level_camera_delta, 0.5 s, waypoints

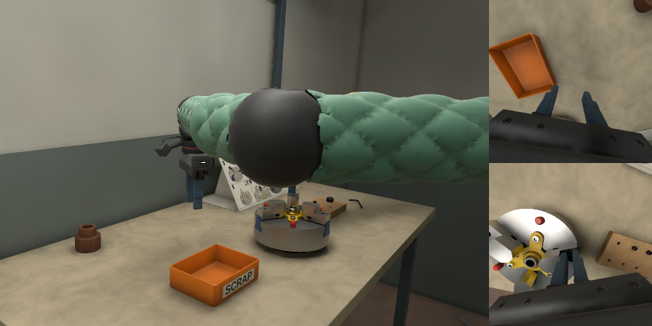R 156 324 1157, 0 100 0, 10 0 99, 10. L -108 299 942, 0 100 0, -41 0 91, 46. Base. Camera 451, 1 21 98, 100 -5 0

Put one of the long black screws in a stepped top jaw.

R502501502500599500490 L500500500500500501500 B500500500
